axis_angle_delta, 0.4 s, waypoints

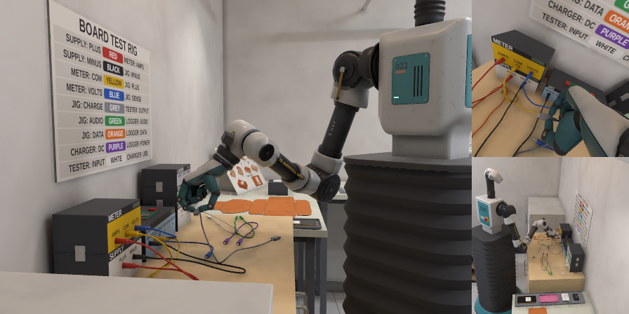R 422 -342 984, 19 17 -97, 67 -74 0, 2, tips 18 34 106, 19 57 108, 7 45 63, -10 43 56, -22 42 51. Base. Camera 929 462 1198, -61 -79 -8, -79 62 -1

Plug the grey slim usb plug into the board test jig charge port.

position: -2.5 -3.2 -2.0; rotation: 0.14 -0.25 -0.96 27.3; gripper: 0.0; thumb: 0.0 0.6 -0.2; index: 0.1 -0.6 -0.3; middle: 0.0 0.0 0.0; ring: 0.0 0.0 0.0; little: 0.0 0.0 0.0
base: 0.0 0.0 0.0
